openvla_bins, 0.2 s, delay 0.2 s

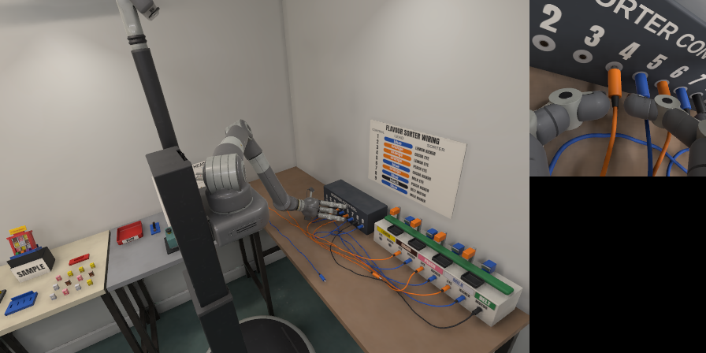R 353 182 1407, 95 20 22, 24 -8 -97, 12, tips 0 -20 158, 30 95 176, 0 16 160, -30 94 176. Base. Camera 882, -14 -88 -45

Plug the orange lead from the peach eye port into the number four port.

128 129 128 128 128 129 21 128 128 128 128 133 124 128 128 128 128 135 123 128 128 128
